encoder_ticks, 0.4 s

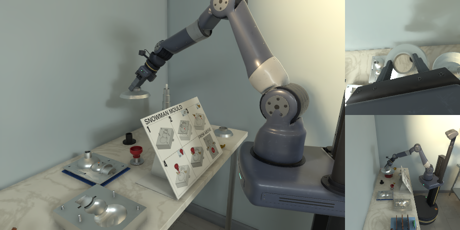R joints 32 40 71 31 33 134, 646 -287 317, 67 -8 -74, -12 -99 -1, 57. Torso joints 581. Base. Camera 256 715 504, 19 -94 -29, -98 -20 0
2409,2504,2861,2406,2425,3578,57,581,0,0,2048

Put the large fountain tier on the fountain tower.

2511,2499,2803,2393,2493,3580,47,581,0,0,2048
